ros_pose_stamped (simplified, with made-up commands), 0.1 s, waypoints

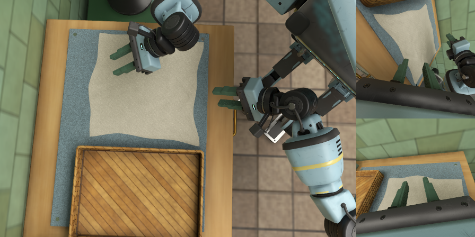R 530 -413 124, 74 -41 -53, -50 -87 -4, 35. L 387 -158 116, 43 -69 -58, -10 -68 73, 35. Camera 605 -86 985, -11 -12 -99, -73 68 0
right_pose: {position: {x: 0.5302, y: -0.4127, z: 0.1244}, orientation: {x: 0.843, y: -0.234, z: 0.472, w: 0.109}}
right_gripper: {position: 0.0349}
left_pose: {position: {x: 0.3866, y: -0.1583, z: 0.1164}, orientation: {x: 0.889, y: 0.046, z: 0.224, w: 0.398}}
left_gripper: {position: 0.0351}

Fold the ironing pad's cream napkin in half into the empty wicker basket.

right_pose: {position: {x: 0.5443, y: -0.4049, z: 0.1116}, orientation: {x: 0.836, y: -0.259, z: 0.464, w: 0.133}}
left_pose: {position: {x: 0.3828, y: -0.1842, z: 0.1109}, orientation: {x: 0.890, y: -0.126, z: 0.308, w: 0.312}}
